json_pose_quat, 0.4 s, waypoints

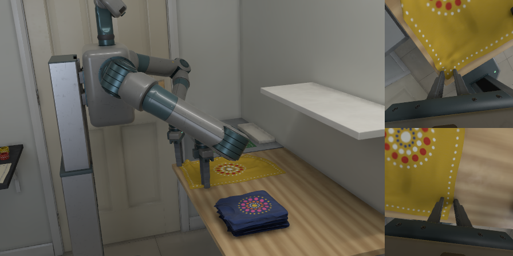R 396 -110 14, 0 -4 -100, 0 -100 4, 32. L 347 154 16, 4 -2 -100, -42 -91 0, 28. Base. Camera -31 -1631 764, 23 92 -30, 97 -26 -5
{"right": {"position": [0.396, -0.110, 0.014], "rotation": [0.020, 1.000, 0.000, 0.002], "gripper": 0.032}, "left": {"position": [0.347, 0.154, 0.016], "rotation": [0.004, 0.976, -0.217, 0.021], "gripper": 0.028}, "base": [0.000, 0.000, 0.000]}

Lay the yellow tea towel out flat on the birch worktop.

{"right": {"position": [0.395, -0.112, 0.012], "rotation": [0.022, 1.000, 0.000, 0.002]}, "left": {"position": [0.349, 0.154, 0.040], "rotation": [0.009, 0.976, -0.217, 0.024]}}
